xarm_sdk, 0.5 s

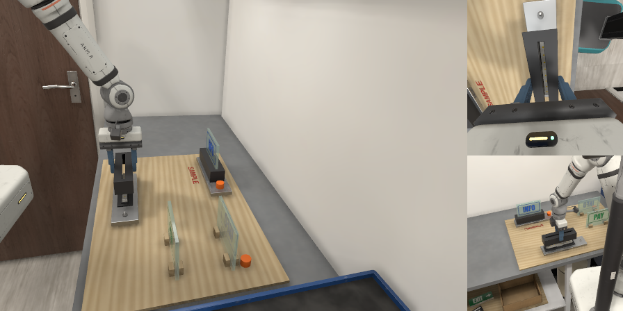R 415 206 104, 0 0 -100, -99 -15 0, 49. Base. Camera 584 -634 576, 16 88 -45, 99 -14 8
arm.set_servo_cartesian([414.7, 205.8, 104.3, 179.9, 0.0, -81.3])
arm.set_gripper_position(380)
base.move(0.0, 0.0, 0.0)

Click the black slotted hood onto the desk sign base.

arm.set_servo_cartesian([413.8, 205.6, 70.6, 179.9, 0.0, -81.2])
arm.set_gripper_position(303)
base.move(0.2, 0.0, 0.0)
